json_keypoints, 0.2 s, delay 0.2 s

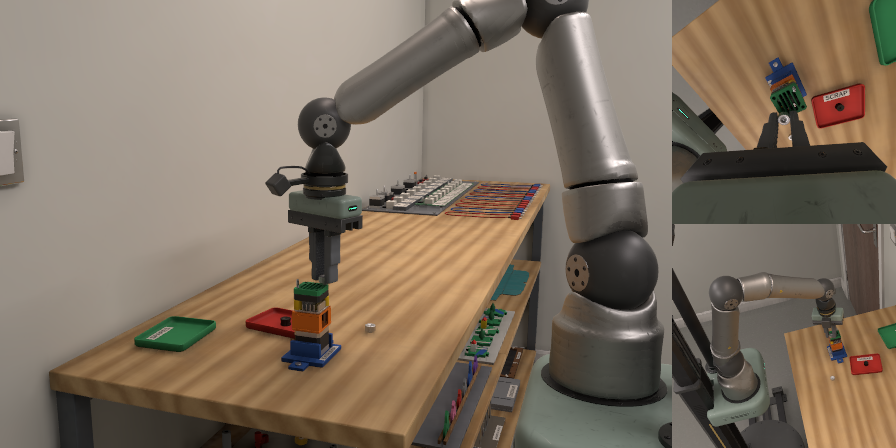R 442 39 129, 0 0 -100, 92 -38 0, 17. Camera 59 998 414, 35 -92 -20, -93 -36 0
{"arm": {"points": [442.0, 39.3, 248.9, 425.6, 46.2, 128.8, 459.4, 32.3, 129.0]}}

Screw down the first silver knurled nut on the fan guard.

{"arm": {"points": [442.1, 39.5, 248.0, 439.6, 48.8, 128.0, 445.4, 29.7, 128.0]}}
